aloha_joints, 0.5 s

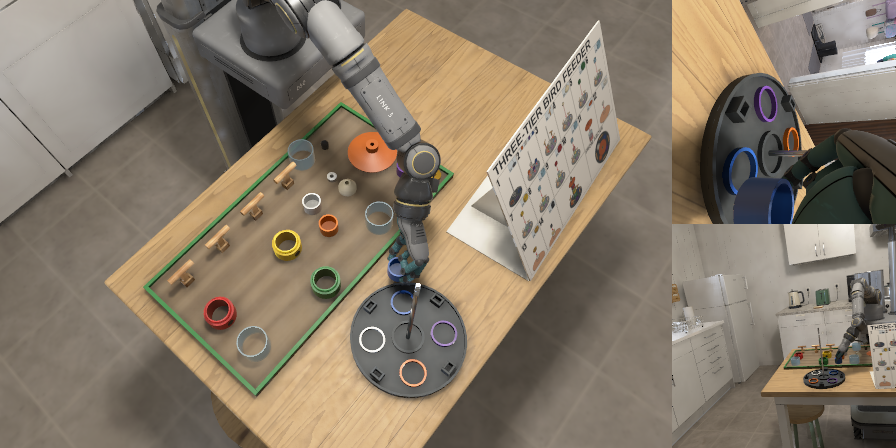R joints 24 60 16 75 -86 41 63, 593 -237 78, -23 -45 -86, 90 -44 -1, 22, tips 13 16 104, 13 63 105, 5 38 53. Torso joints 558. Base. Camera 805 -573 1001, -35 32 -88, 76 65 -7
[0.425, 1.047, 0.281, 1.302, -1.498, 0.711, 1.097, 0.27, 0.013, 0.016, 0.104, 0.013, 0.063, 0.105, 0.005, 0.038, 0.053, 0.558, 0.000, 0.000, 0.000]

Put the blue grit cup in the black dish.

[0.444, 1.245, 0.301, 1.008, -1.460, 0.636, 0.887, 0.08, 0.013, 0.023, 0.103, 0.014, 0.055, 0.104, 0.005, 0.037, 0.054, 0.558, 0.000, 0.000, 0.001]
